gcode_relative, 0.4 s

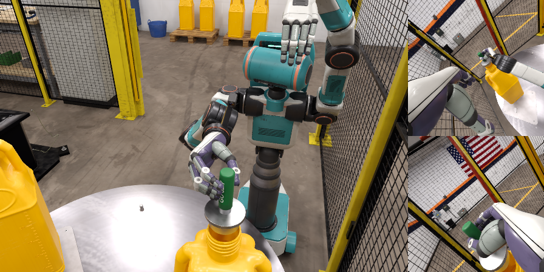R 839 -58 867, 70 69 -16, 71 -71 5, 21, tips 15 30 121, 20 66 122, 4 67 123, -12 66 119, -28 64 108. L 495 18 1013, 0 0 -100, -100 0 0, 93, tips 15 10 122, 21 -103 119, 4 -105 123, -13 -106 119, -28 -101 98. Camera 1258 18 1249, -81 -23 -55, -27 96 -1

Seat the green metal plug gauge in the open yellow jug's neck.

T1 G91 G1 X-0.5 Y-0.9 Z-7.4 A0.4 B0.7 C0.0 S6.6
